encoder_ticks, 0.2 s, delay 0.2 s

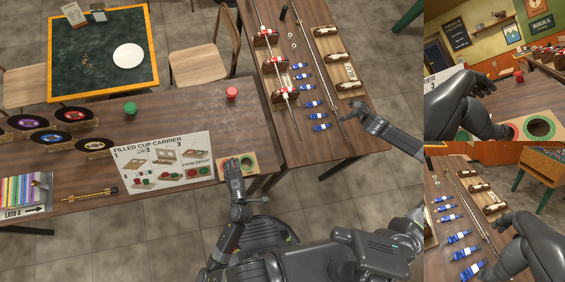R joints 104 65 -116 99 51 -55 110, 566 -388 225, 33 28 -90, 64 -77 0, 79, tips 15 0 124, 23 94 125, 6 94 125, -10 40 67, -21 39 60. L joints -7 26 -23 136 -18 -53 55, 414 146 170, 59 -24 -77, -80 -17 -57, 66, tips 14 -6 124, 21 -87 125, 4 -87 125, -12 -88 122, -27 -90 109. Torso joints 373. Base. Camera 120 331 1357, 35 -7 -93, -19 -98 1
3236,2783,731,3176,2632,1425,3301,79,15,0,124,23,94,125,6,94,125,-10,40,67,-21,39,60,1967,2339,1790,3599,1845,1444,2676,66,14,-6,124,21,-87,125,4,-87,125,-12,-88,122,-27,-90,109,373,0,0,2048

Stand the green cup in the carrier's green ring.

3235,2776,732,3175,2632,1420,3304,80,15,0,124,23,94,125,6,93,125,-10,40,67,-21,40,59,1967,2344,1796,3596,1852,1449,2679,67,15,-6,124,21,-88,125,4,-87,125,-12,-88,122,-27,-90,109,373,21,26,2086
